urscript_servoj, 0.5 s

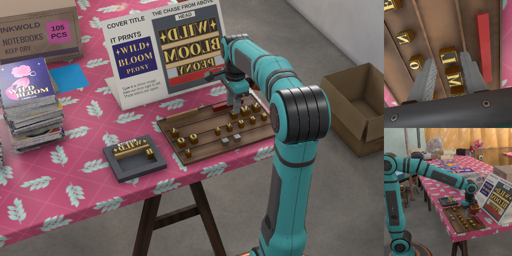R joints 12 -6 119 0 67 77, 556 -100 56, 0 1 -100, 100 2 0, 35. Camera -857 647 1378, 69 -29 -66, -40 -92 -1
servoj([0.2011, -0.1088, 2.0844, 0.0060, 1.1633, 1.3506])
rq_move(174)

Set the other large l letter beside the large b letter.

servoj([0.1983, -0.1036, 2.0982, 0.0032, 1.1440, 1.3547])
